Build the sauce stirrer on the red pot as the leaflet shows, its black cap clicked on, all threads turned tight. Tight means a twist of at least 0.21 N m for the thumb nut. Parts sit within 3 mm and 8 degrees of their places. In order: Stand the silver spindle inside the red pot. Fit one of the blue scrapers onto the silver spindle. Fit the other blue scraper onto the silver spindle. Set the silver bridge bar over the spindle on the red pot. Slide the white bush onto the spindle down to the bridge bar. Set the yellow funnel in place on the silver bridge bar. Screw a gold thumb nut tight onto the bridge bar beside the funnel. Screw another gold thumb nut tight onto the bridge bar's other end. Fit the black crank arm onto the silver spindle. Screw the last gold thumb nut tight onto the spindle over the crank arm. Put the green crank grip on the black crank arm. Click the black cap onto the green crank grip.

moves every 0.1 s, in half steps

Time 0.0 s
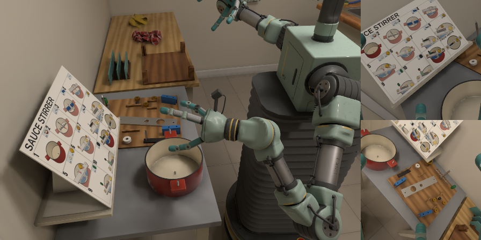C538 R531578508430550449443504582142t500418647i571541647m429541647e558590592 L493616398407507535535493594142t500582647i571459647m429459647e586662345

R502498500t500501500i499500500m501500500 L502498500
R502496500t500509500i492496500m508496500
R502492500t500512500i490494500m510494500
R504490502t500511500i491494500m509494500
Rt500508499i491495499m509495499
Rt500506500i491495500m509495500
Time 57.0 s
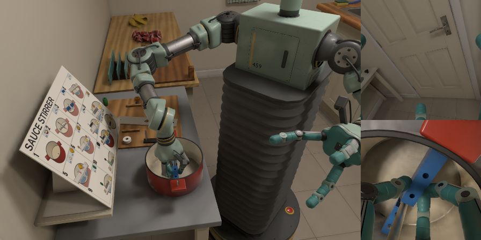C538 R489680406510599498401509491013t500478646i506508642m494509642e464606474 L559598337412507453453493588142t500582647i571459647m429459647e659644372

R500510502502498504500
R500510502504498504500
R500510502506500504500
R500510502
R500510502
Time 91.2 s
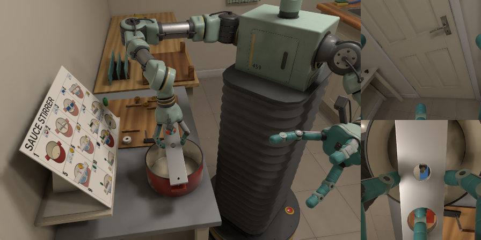C538 R489657423508599492409511539049t500464646i533520646m480511644e457585491 L559598337412507453453493588142t500582647i571459647m429459647e659644371

Rt501521492m502500500
hold
hold
R500496504498500502500
R500500506493496511500
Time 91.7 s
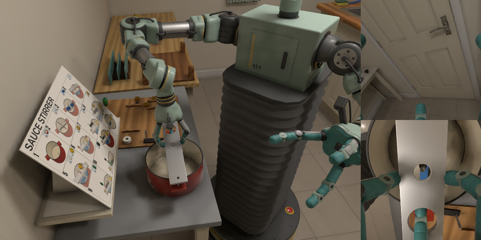C538 R489656423508599492409511540049t500464645i533521646m481511644e457584491 L559598337412507453453493588142t500582647i571459647m429459647e659644371

R501502510485492517500
R501506508485492515500
R501506508491496509500
R500508504
R500510502
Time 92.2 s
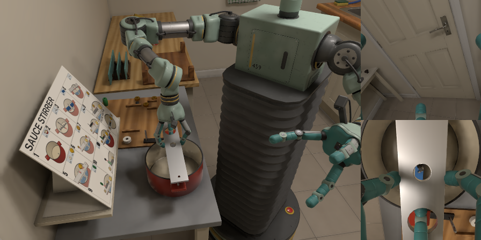C538 R489658424500599485407506535049t500464645i533521646m481511644e456584493 L559598337412507453453493588142t500582647i571459647m429459647e659644371

R502510502
R502510502
R502510504
R500510504
R500510502
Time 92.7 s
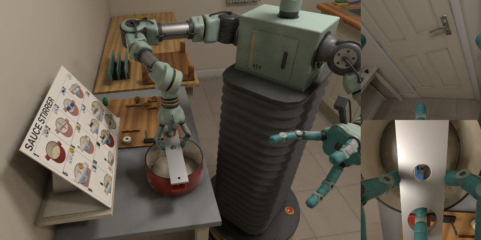C538 R489661424500599485407506536049t500464645i533521646m480511645e456586493 L559598337412507453453493588142t500582647i571459647m429459647e659644371

R500510502
R502510502
R502510502
R502510502
R500510502
